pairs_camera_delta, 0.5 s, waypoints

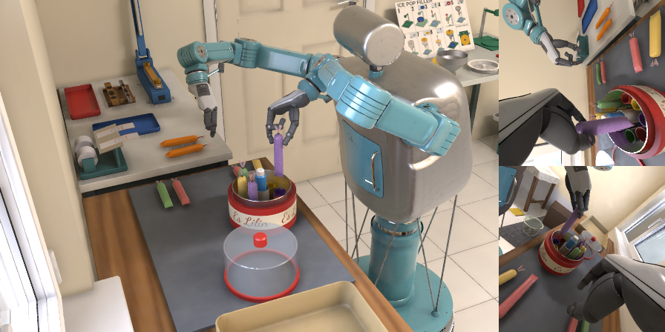R -115 -108 1603, 4 86 51, 28 48 -83, 16, tips 15 25 124, 16 69 126, 6 44 74. L 78 -70 1444, -16 98 -11, 96 12 -25, 10, tips 15 -30 124, 15 -65 125, 6 -44 68. Base. Camera 928, -4 -86 -51

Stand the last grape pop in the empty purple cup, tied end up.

R: position x=+0 y=+0 z=+0 grip=-1 thumb thumb_x=+0 thumb_y=-1 thumb_z=+0 index index_x=+0 index_y=-1 index_z=+0 middle middle_x=+0 middle_y=+0 middle_z=+0 | L: position x=+3 y=+54 z=+31 rotation rx=+0.1 ry=+0.0 rz=-0.1 grip=-10 thumb thumb_x=+0 thumb_y=-5 thumb_z=-1 index index_x=+0 index_y=+4 index_z=-1 middle middle_x=+0 middle_y=+0 middle_z=+1 | base forward=+0 left=+0 turn_left=+0.0
